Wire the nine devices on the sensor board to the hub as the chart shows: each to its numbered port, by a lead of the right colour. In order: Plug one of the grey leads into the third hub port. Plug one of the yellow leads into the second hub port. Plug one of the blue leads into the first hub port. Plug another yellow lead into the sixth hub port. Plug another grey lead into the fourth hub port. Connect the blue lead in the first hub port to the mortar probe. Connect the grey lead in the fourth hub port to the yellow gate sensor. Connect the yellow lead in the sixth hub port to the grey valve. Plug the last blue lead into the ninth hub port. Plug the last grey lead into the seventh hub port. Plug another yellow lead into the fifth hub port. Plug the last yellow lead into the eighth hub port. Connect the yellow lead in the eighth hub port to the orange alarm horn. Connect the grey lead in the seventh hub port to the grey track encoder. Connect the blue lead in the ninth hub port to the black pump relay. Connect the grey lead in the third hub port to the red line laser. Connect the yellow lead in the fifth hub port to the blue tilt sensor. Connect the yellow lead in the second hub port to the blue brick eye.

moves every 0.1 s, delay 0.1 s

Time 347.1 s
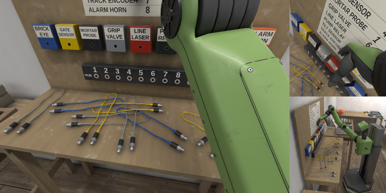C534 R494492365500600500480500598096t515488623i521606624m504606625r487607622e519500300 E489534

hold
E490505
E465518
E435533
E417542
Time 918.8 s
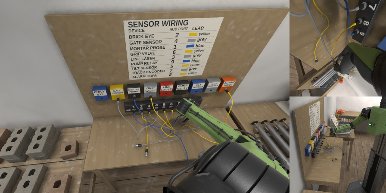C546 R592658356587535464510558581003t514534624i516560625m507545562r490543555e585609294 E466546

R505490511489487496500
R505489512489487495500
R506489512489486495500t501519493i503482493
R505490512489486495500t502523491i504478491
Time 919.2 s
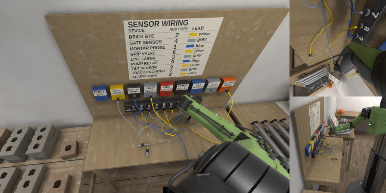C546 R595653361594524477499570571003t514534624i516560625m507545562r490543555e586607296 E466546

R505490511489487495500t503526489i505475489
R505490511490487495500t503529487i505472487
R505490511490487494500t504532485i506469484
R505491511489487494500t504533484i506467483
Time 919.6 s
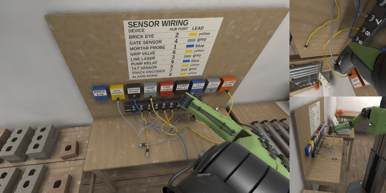C546 R598647368599513496492582556002t514536623i516560625m507545562r490543555e587605298 E466546

R505491511489487494500
R505491511489487494500
R505492511489487493500
R504492511489487493500
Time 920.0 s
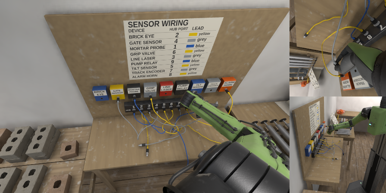C546 R600644373599505512490590542001t512536623i517559625m507545562r490543555e588603298 E466546

R504493511489488493500t509532484i505468482
R504493510490488493500
R504493510490487493500
R504494509489487493500
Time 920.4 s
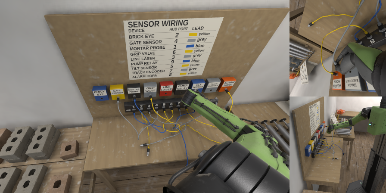C546 R601640378595498530494597525001t511536623i517559625m507545562r490543555e589602299 E466546

R504495507489489492500
R503496506490489493500
R502498507492490494500t510532484i506468483
R501500508493492496500
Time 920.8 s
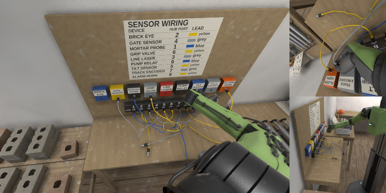C546 R603638382588494547502600509001t511536623i517559625m507545562r490543555e591600299 E466546

R499503511496495499500
R498505513498498502500
R498503510500500502500
R499501504500500501500
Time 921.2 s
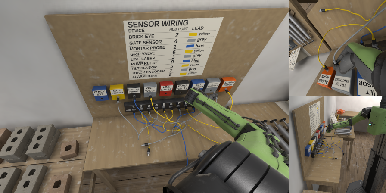C546 R602639387584496555504600502002t516535624i516559625m507545562r490543555e589601300 E466546

hold
R500500499
hold
Rt502533483
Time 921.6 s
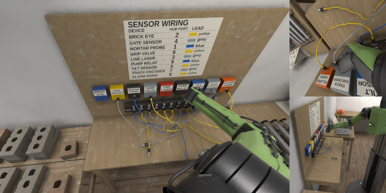C546 R602639388584496554503600502002t518535624i516559625m507545562r490543555e588601301 E466546

hold
hold
hold
Rt501532484
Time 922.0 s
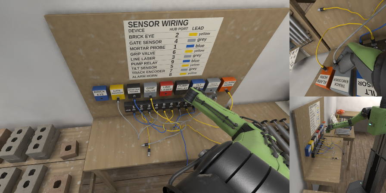C546 R602639388584496554503600502002t518536624i516559625m507545562r490543555e588601301 E466546

hold
hold
Rt500532484
hold
hold
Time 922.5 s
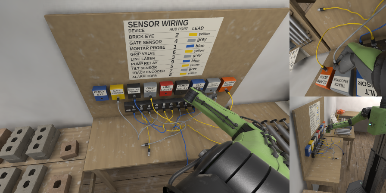C546 R602639388584496554503600502002t518536624i516559625m507545562r490543555e588601301 E466546

hold
Rt499532484i507467482
hold
hold
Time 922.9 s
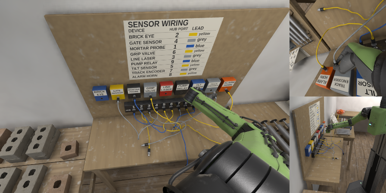C546 R602639388584496554503600502002t517536623i516560625m507545562r490543555e588601301 E466546

hold
hold
hold
hold
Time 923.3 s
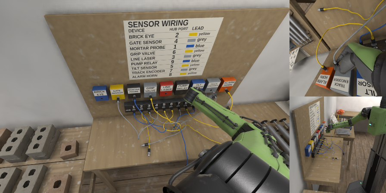C546 R602639388584496554503600502002t513536623i516560625m507545562r490543555e588601301 E466546

hold
hold
hold
Rt509531485
